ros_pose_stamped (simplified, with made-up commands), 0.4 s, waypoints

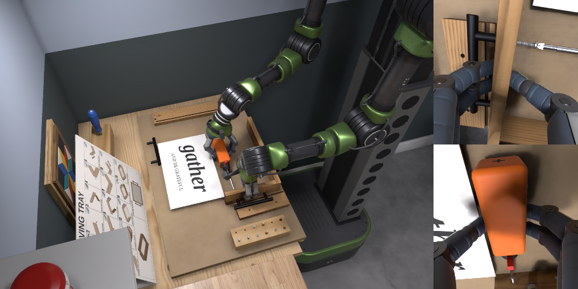R 508 -1 906, -2 15 -99, -100 2 2, 35, tips 0 -26 145, 12 26 146, -12 26 146. L 475 184 910, 0 9 -100, 1 -100 -9, 9, tips 0 9 143, 12 -16 145, -12 -17 146. Base. Camera 734 798 1951, -16 -62 -77, -96 28 -3
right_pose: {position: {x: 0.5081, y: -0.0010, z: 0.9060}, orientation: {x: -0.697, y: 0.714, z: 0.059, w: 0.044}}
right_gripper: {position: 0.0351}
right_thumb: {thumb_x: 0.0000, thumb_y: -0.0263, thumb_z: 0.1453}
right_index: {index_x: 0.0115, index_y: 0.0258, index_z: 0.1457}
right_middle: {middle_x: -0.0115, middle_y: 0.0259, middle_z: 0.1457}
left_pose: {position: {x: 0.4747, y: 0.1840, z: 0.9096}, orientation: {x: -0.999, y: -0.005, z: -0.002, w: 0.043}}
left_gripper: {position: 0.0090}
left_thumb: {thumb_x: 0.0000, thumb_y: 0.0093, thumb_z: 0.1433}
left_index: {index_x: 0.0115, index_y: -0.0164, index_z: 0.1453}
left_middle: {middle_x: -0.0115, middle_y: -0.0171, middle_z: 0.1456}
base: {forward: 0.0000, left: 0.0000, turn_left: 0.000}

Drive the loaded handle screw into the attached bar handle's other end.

right_pose: {position: {x: 0.5090, y: 0.0091, z: 0.9075}, orientation: {x: -0.697, y: 0.714, z: 0.060, w: 0.045}}
right_gripper: {position: 0.0200}
right_thumb: {thumb_x: 0.0000, thumb_y: 0.0106, thumb_z: 0.1278}
right_index: {index_x: 0.0115, index_y: -0.0057, index_z: 0.1325}
right_middle: {middle_x: -0.0115, middle_y: -0.0055, middle_z: 0.1323}
left_pose: {position: {x: 0.4741, y: 0.1842, z: 0.9061}, orientation: {x: -0.999, y: -0.005, z: 0.000, w: 0.043}}
left_gripper: {position: 0.0000}
left_thumb: {thumb_x: 0.0000, thumb_y: -0.0198, thumb_z: 0.1245}
left_index: {index_x: 0.0115, index_y: 0.0135, index_z: 0.1304}
left_middle: {middle_x: -0.0115, middle_y: 0.0121, middle_z: 0.1313}
base: {forward: -0.0001, left: -0.0001, turn_left: 0.000}
